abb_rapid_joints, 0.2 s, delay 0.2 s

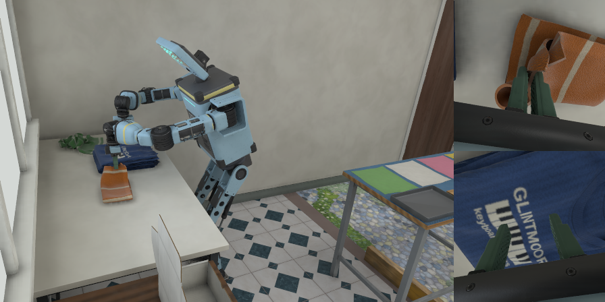R joints 83 52 -64 111 76 -100 -34, 453 -264 944, 0 0 -100, -100 1 0, 50. L joints 96 6 -84 65 73 -92 56, 557 29 896, 0 8 -100, 3 100 8, 6. Torso joints 460. Base. Camera 805 1793 1769, -41 -82 -40, -90 43 6
T_ROB_R: MoveAbsJ [83.1,51.6,-64.2,111.5,76.2,-99.5,-34.2], vmax, fine, tool0;
T_ROB_R: g_MoveTo 50.5;
T_ROB_L: MoveAbsJ [96.0,6.0,-84.1,64.8,73.0,-92.1,56.5], vmax, fine, tool0;
T_ROB_L: g_MoveTo 6.3;
Set_torso [459.9];
Set_base [0.0,0.0,0.0];

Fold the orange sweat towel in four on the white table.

T_ROB_L: MoveAbsJ [99.5,15.1,-80.6,74.0,77.8,-94.9,55.4], vmax, fine, tool0;
T_ROB_L: g_MoveTo 5.1;
Set_base [0.0,0.1,0.0];
